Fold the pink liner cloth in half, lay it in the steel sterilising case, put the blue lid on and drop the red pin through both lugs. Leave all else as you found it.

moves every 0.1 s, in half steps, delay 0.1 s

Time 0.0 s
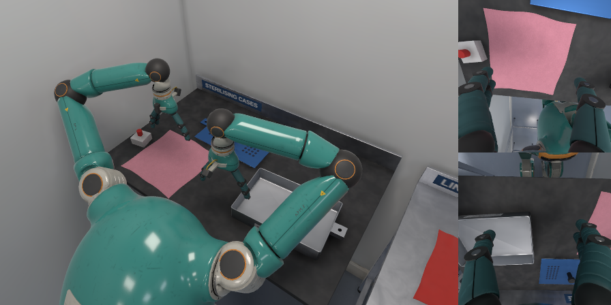C545 R497681401500600500417499555126t500425646i512574647m488574647e564638373 L448681464500600500583500445126t500575645i512426647m488426647e376642463

hold
B498497504
B493491515
B486482529
B481474541
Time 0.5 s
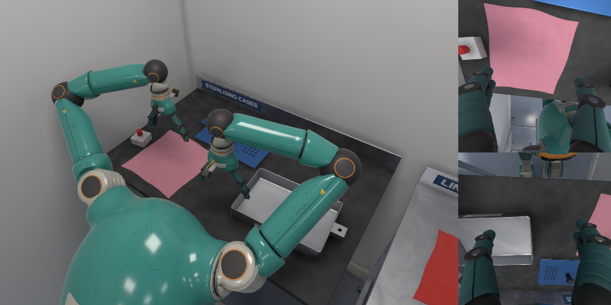C545 R496682400500600500415500553126t500425646i512574647m488574647e565638373 L445682462500600500585500447126t500575645i512426647m488426647e374642460

B479470547
B479471546
B481475540
B486481530
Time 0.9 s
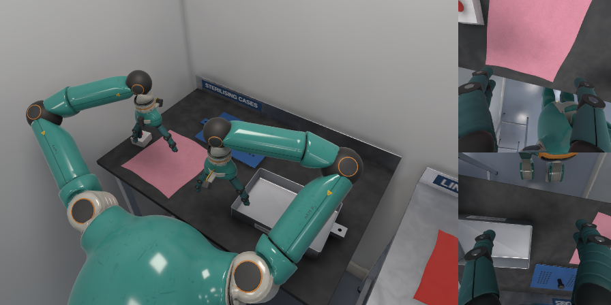C545 R494681392499600500409499541126t500425646i512574647m488574647e565638376 L436681446500600500591500459126t500575645i512426647m488426647e366642437

B493490517
hold
hold
hold
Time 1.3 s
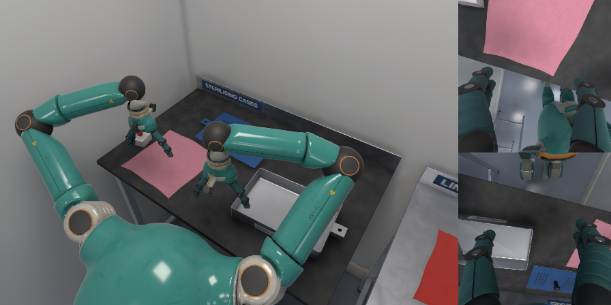C545 R494681390499600500407499537126t500425646i512574647m488574647e566638376 L433681441500600500593500463126t500575645i512426647m488426647e363642426

hold
hold
hold
hold
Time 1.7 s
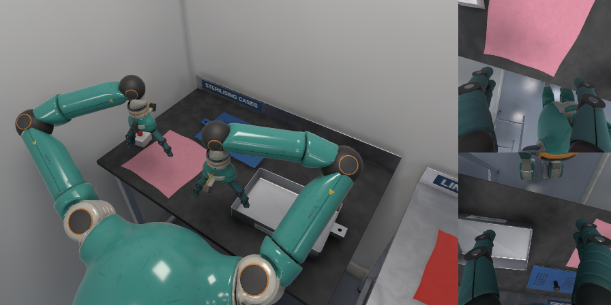C545 R494681390499600500407499537126t500425646i512574647m488574647e566638377 L433681442500600500593500463126t500575645i512426647m488426647e363642426

R480508514500486500500t500505500i500495500m500495500 L487508506500486500500t500495500i500505500m500505500
R460514527500470500500t500512500i500488500m500488500 L475516513500472500500t500488500i500512500m500512500e480522496
R450518534500464500500i500489500m500489500 L466520517500466500500t500488500i500512500m500512500
R450516534500464500500t500510499i500490499m500490499 L466520517500464500500t500490500i500511500m500511500
